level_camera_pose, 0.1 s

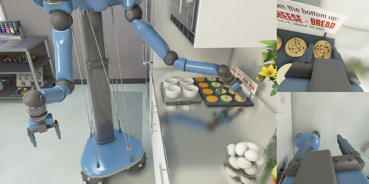R -429 635 669, 0 100 0, -89 0 -46, 94. L 643 630 1054, 68 73 0, 1 0 -100, 62. Base. Camera 680, -1 50 87, 100 1 0
R393659417500600500411500454094 L661658513568573500501500400062 B500500500

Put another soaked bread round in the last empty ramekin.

L660656513568573500501500400062
